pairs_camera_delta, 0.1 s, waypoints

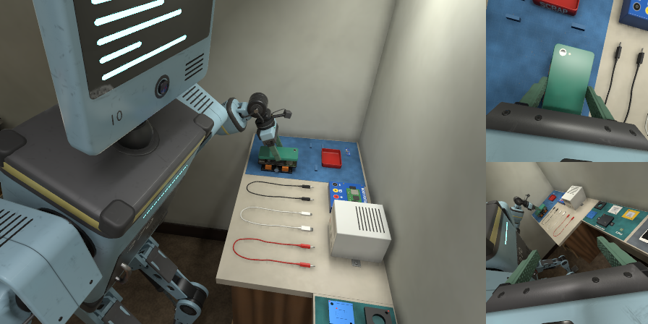R -76 260 363, 43 -5 90, 71 63 -31, 110. L 136 -41 1197, 41 76 51, -17 61 -78, 72. Base. Camera 1567, 0 -79 -61

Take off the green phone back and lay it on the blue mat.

R: position x=+0 y=+0 z=+0 rotation rx=+0.1 ry=+0.0 rz=+0.2 | L: position x=+18 y=-47 z=+18 rotation rx=+0.0 ry=-0.1 rz=+0.1 grip=-13 | base forward=+0 left=+0 turn_left=+0.0
